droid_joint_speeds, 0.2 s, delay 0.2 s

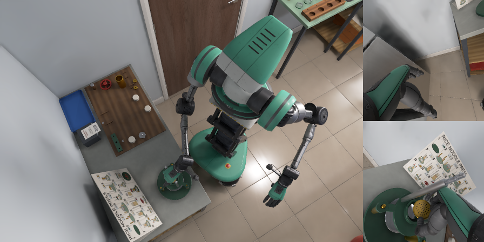R joints 32 4 -45 80 -9 -82 45, 528 -36 144, -2 -19 -98, 99 -10 0, 31, tips 16 16 108, 16 78 109, 6 45 63, -10 43 56, -22 41 51. L joints -57 25 36 126 43 -46 0, 226 441 121, -1 -1 -100, -98 -18 2, 96, tips 15 12 123, 21 -101 126, 4 -106 126, -13 -107 122, -28 -104 102. Torso joints 440. Base. Camera 629 234 1609, -26 -29 -92, -66 75 -5

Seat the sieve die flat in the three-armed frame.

[-0.01, 0.00, -0.01, 0.01, -0.01, 0.00, 0.01, 0.84, 0.000, 0.000, 0.000, 0.000, 0.000, 0.000, 0.000, 0.000, 0.000, 0.000, 0.000, 0.000, 0.000, 0.000, 0.000, 0.00, 0.00, 0.00, 0.00, 0.00, 0.00, 0.00, 0.00, 0.000, 0.000, 0.000, 0.000, 0.000, 0.000, 0.000, 0.000, 0.000, 0.000, 0.000, 0.000, 0.000, 0.000, 0.000, 0.000, 0.000, 0.000, 0.00]
